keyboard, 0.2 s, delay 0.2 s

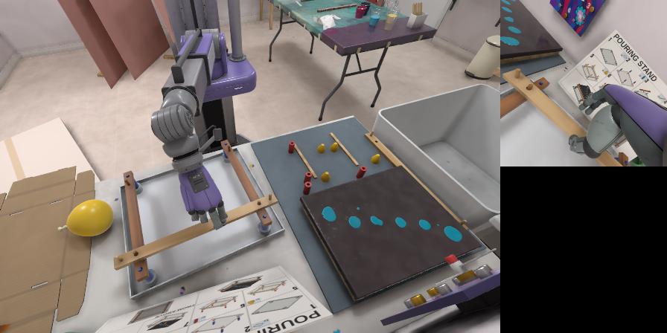R -103 504 280, -2 100 -2, 49 0 -87, 49, tips 15 15 122, 24 79 123, 6 80 123, -8 31 78, -18 32 70. Base. Camera 639, -2 76 64, 100 3 0

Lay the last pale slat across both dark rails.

> d43 r3 w22 q6
